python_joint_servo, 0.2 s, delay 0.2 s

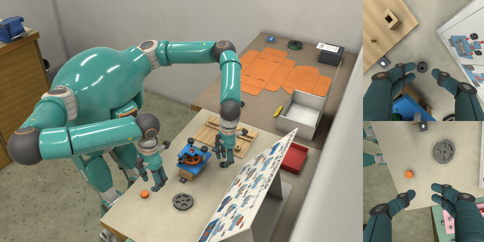R joints 124 77 -88 112 109 -86 65, 457 -207 979, -1 0 -100, 100 -6 -1, 29, tips 0 -24 145, 12 22 146, -12 23 146. L joints 120 50 -95 86 -75 76 24, 553 97 889, 0 0 -100, 82 -57 0, 30, tips 0 24 146, 12 -23 147, -12 -23 147. Torso joints 410. Base. Camera 937 -683 1783, -46 62 -64, 80 61 1
right.servo_j([2.173, 1.339, -1.529, 1.960, 1.908, -1.505, 1.126])
right.gripper.move(0.029)
right.move_thumb(0.000, -0.024, 0.145)
right.move_index(0.012, 0.022, 0.146)
right.move_middle(-0.012, 0.023, 0.146)
left.servo_j([2.100, 0.865, -1.658, 1.503, -1.311, 1.325, 0.422])
left.gripper.move(0.030)
left.move_thumb(0.000, 0.024, 0.146)
left.move_index(0.012, -0.023, 0.147)
left.move_middle(-0.012, -0.023, 0.147)
torso.move(0.410)
base.move(0.000, 0.000, 0.000)

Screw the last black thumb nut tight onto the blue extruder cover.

right.gripper.move(0.030)
right.move_index(0.012, 0.023, 0.146)
left.servo_j([2.067, 0.859, -1.671, 1.518, -1.347, 1.282, 0.442])
left.gripper.move(0.031)
left.move_middle(-0.012, -0.024, 0.147)
